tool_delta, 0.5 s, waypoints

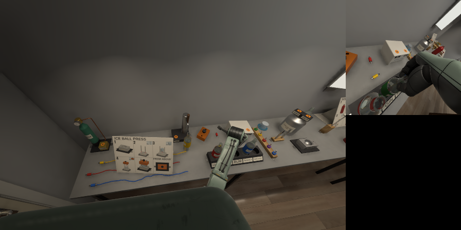R 417 762 459, 1 100 0, 82 0 57, 18, tips 20 36 149, 27 74 150, 5 73 150, -16 68 146. Base. Head 83 46. Camera 982, 0 72 69, 100 0 0

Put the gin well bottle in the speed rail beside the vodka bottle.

R500500486500500500511t500494500i500509500m500509500r500509500 B500500500
